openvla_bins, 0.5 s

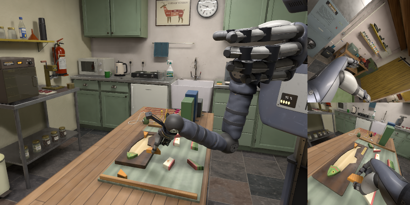R 2 209 949, -41 85 32, 17 -27 95, 11, tips 15 29 124, 15 65 125, 7 45 62, -10 42 56, -22 41 51. L 105 -91 299, -99 -3 13, 13 -36 92, 96, tips 15 12 123, 21 -106 124, 4 -106 125, -13 -107 122, -28 -104 102. Base. Camera 1358, 1 -97 -26

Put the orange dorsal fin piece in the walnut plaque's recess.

121 122 152 127 200 146 0 128 128 128 128 128 128 128 128 128 128 128 128 128 128 128 128 128 128 128 128 128 255 128 128 128 128 128 128 128 128 128 128 128 128 128 128 128 128 128 128
